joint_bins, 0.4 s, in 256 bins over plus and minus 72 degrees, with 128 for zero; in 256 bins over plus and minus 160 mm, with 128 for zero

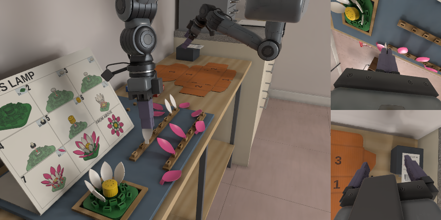R joints -5 3 -1 123 30 -80 -51, 494 -309 133, 60 -11 -79, 27 -90 33, 94. L joints -6 124 -46 122 -43 3 -53, 185 589 148, -18 15 -97, 25 -95 -19, 2. Torso joints 436. Base. Camera -158 1121 512, 43 -78 -46, -88 -48 0

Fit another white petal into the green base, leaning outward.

128 128 128 128 128 128 128 255 125 128 105 111 161 126 50 1 128 128 128 128
